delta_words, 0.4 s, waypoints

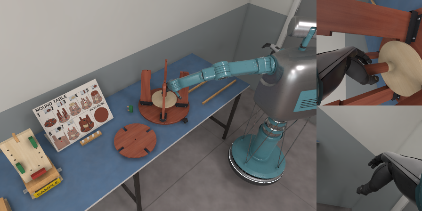R 959 1077 1798, -36 76 54, -31 -64 70, 80, tips 15 -1 124, 21 94 125, 4 94 125. L 63 1058 1249, -58 77 26, -40 1 -92, 48, tips 15 -15 125, 21 -78 126, 4 -78 126. Base. Camera 1216, 1 70 72, 100 -2 0

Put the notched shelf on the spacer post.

R left 22 up 14 near 29 tipnear 17 cw 1 tipleft 4 close 5t500502500i500498500m500497501 L right 2 up 76 away 1 tipaway 0 open 11t500508500i500492500m500493500
